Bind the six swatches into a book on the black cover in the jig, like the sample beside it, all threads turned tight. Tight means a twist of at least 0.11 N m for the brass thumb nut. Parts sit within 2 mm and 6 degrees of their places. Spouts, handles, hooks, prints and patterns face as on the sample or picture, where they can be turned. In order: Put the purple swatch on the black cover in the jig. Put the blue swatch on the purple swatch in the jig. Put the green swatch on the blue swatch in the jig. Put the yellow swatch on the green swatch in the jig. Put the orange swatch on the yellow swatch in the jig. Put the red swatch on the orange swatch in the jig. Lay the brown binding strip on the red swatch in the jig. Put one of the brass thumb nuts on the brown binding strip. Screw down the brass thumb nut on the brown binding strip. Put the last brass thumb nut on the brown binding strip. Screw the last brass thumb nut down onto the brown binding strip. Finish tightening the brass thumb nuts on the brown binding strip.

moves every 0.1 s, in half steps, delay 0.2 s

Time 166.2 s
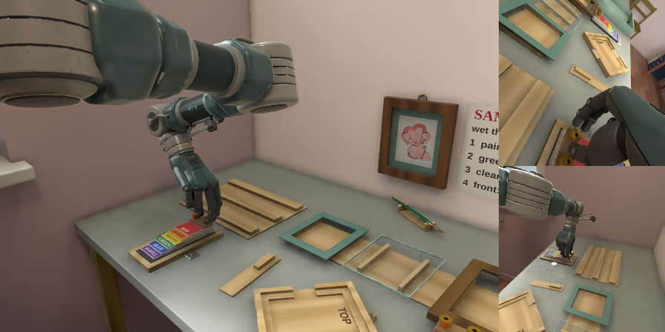C520 R473597437500600500572500430020t515529624i524564626m506565626r490540566l479539560e505519399

R497500496501388498500
R497500496502386501500
R497498496502386501500e552468457
R497498496503386499500
R499498497503388499500
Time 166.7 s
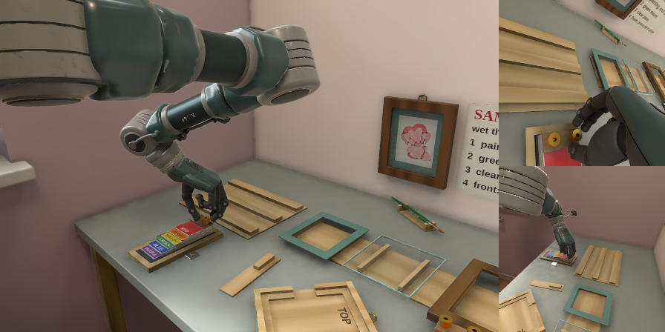C520 R473597437500600500598500522020t515529624i524564626m506565626r490540566l479539560e513514394

R499498497502388501500
R502498496502388501500
R502498496502386501500
R501498498502392501500t500502500i500496500m500496500
R502498501502426501500t500505500i500494500m500494500
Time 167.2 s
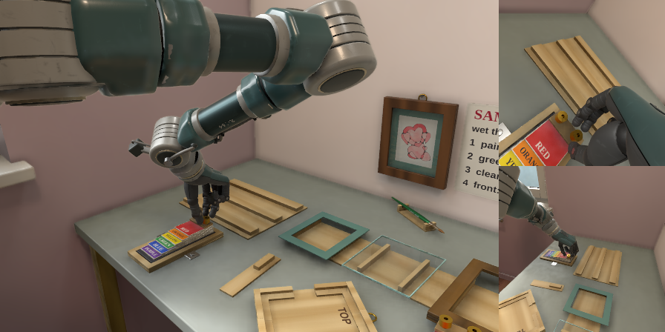C520 R472597436500600500535500594020t515529624i524564626m506565626r490540566l479539560e527508378

R502502501t500505500m500494499
R499502502502494501500t500502499i500498499m500498499
R498502499t501503499i500498499m500498499r500500498l500500498
Rm500499499r500500497
R501500498500506500500t501505499i500498499m500497499l500500497
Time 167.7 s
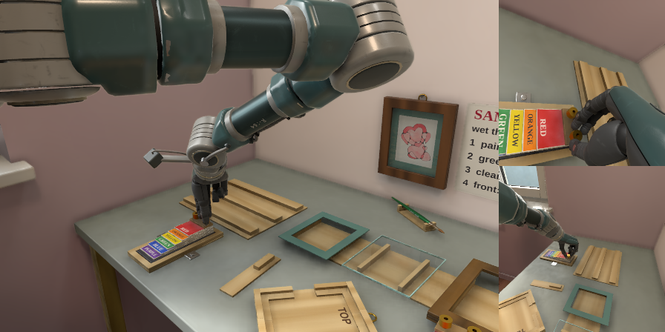C520 R472597436500600500482500598011t515533624i524559626m506560626r490540566l479539560e532505368

R499502497500542500500r500500497
R498504499498582499500t500504499l500500498
R496504500498608499500i499498500r500501498l500501498
R496502500498614499500t501504499r499501498e447526581
R496502498500616500500l500501498
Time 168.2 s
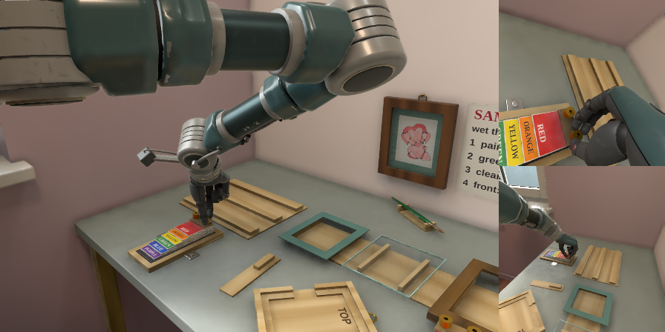C520 R473598436500600500509500600010t515534624i524558625m507560625r491540562l479539556e530507372

R498502499498616499500e435524578
R498502499498616499500
R498500499498614499500
R499502497498614499500
R499500497496616500500
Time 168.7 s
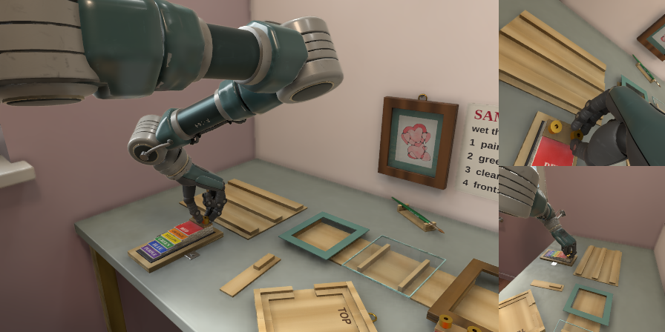C520 R472597437499600501588500547010t514534624i523557625m507560625r490541560l478541554e516513391

R499500497496616500500
R499502497497616501500e471514519
R500500496498614499500
R502500496498614499500
R501500498499614502500
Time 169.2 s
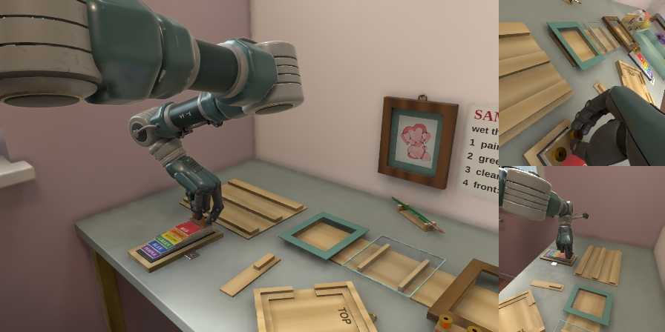C520 R473598437500600500587500451010t514534624i523558625m507560625r490541560l478541554e506520399

R501500498499614502500
R502500496499614502500e520508483
R500498496499614502500
R500498496500614500500
R500498496499614502500
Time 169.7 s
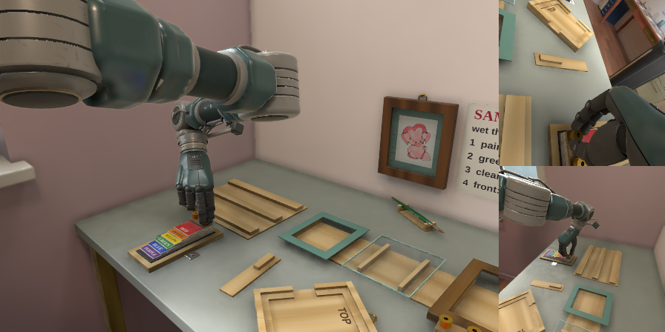C520 R474598437500600500507500400010t514534624i523558625m507560625r490541560l478541554e506523397

R499498497499614502500
R499498497499614502500
R499498497500614500500
R499498497500614500500t503504499i500497499r500501499
R499498497500614500500
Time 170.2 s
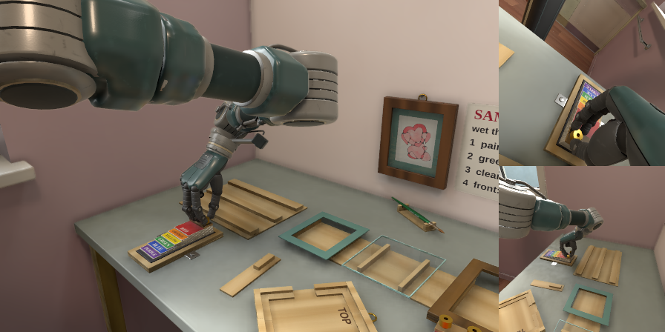C520 R473598436500600499420500440010t514534624i523558625m507560625r490541560l478541554e519522384

R499498497502610501500
R499498497502574501500
R499496497502532501500
R498498499502506501500
hold
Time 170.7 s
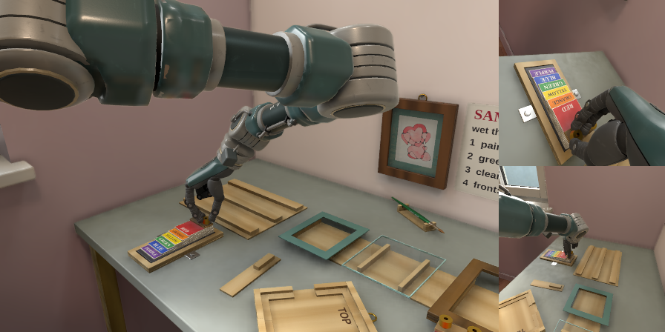C520 R473598436500600499403500526009t515534624i524558625m507560625r490542559l478541554e531514368

Rt501502500i499498499m500499500
Rr500500501l501500501
Rt500501500i500499500m500499500
Rt500501500m500499500r500500499l499500500
Rt500499500i500501500m500500499r500500499l500500499
Rt500498500m500501500
Rt500497500i500502500m500502500
Rt500497500i500503500m500503500
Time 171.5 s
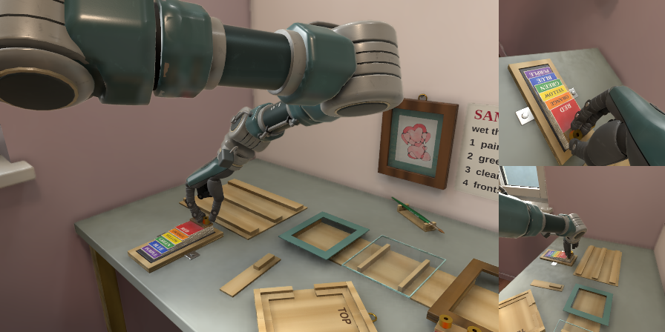C520 R473598436500600500404500528012t515533624i524559625m507560626r490542559l478541554e531514367

Ri500503500m500503500
Ri500504500r500500502l500500502
Rl500499504
Rt500499500
Rr500500502l501499503
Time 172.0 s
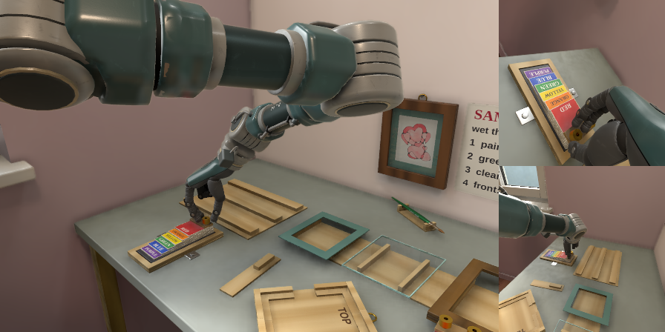C520 R473598436500600500404500528019t515530624i524563625m507564626r490542560l478541554e531514367

Rl501499503
R496496498500480500500r500500502l500500502
R496496498501440498500r500500502l500500501
R498494499501404498500r500500502e463530558
R498496499502388501500
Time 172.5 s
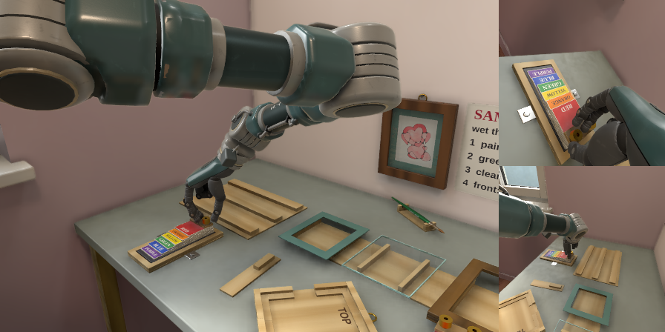C520 R473598436500600500402500519020t515529624i524564625m507564626r490542563l478539559e531514368

R498494499502386501500r500499501
R499498497501386498500r500499501
R499498497501386498500e435514575
R498500499501386498500r500499501
R498498499501386498500
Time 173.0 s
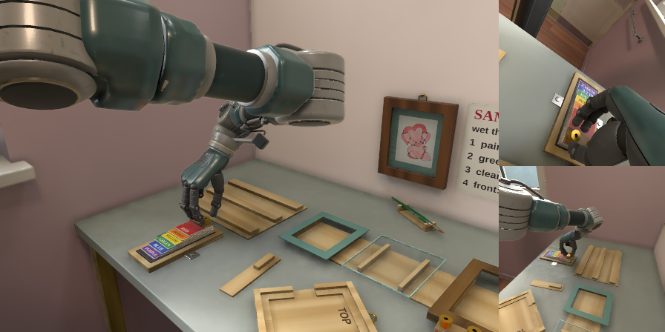C520 R474597436499600501428500431020t515529624i524564625m507564626r490541565l478539559e520522384

R498500499502386496500
R499500497502386496500
R499500497502386496500
R496498498501386498500e480474523
R496498498501386498500
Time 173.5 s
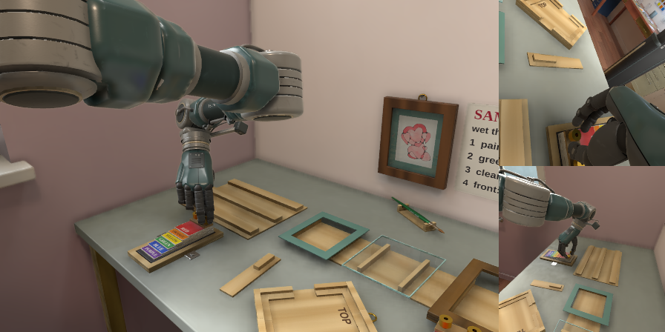C520 R474597437499600500519500402020t515529624i524564625m507564626r490540566l478539559e507523397

R496498498503386499500e500468509
R497500496503386499500
R499500497503388499500
R497500496501388498500
R497500496501388498500
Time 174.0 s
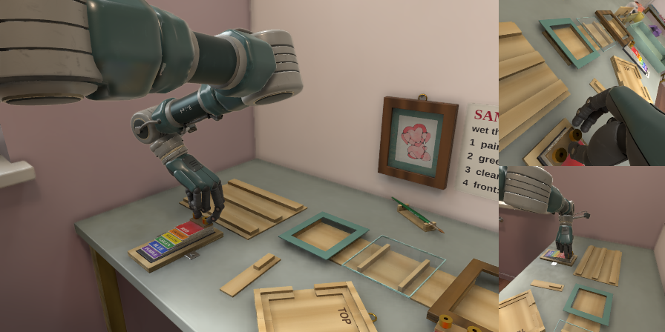C520 R473597437500600500593501463020t515529624i524564625m507564626r490540566l478539559e506516400

R497498496501386498500
R499498497502386501500
R499498497502388501500
R499498497502388501500
R499498497503388499500
